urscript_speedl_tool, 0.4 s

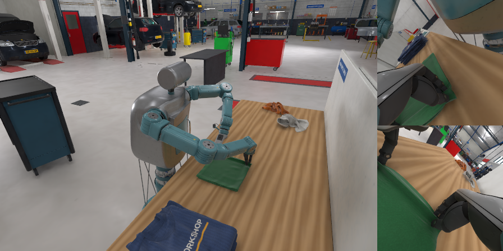R 342 802 1063, 1 100 1, 47 -2 88, 7, tips 15 32 125, 21 54 126, 4 53 126. L 169 802 1156, 0 100 -2, 46 2 89, 7, tips 15 -31 126, 22 -53 126, 4 -54 126. Base. Camera 1623, -1 45 89, 100 3 0

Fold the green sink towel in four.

speedl(in_tool([0.000, 0.000, 0.000, 0.00, 0.00, 0.00]), a=5) # right
rq_move(255) # right
set_thumb([0.013, 0.093, -0.051]) # right
set_index([-0.007, -0.061, -0.033]) # right
set_middle([0.003, -0.031, -0.016]) # right
speedl(in_tool([-0.001, -0.002, -0.001, 0.00, 0.00, 0.00]), a=5) # left
rq_move(255) # left
set_thumb([0.003, -0.035, -0.010]) # left
set_index([-0.002, 0.021, -0.007]) # left
set_middle([0.000, 0.007, -0.004]) # left
set_base([0.000, 0.000, 0.000])
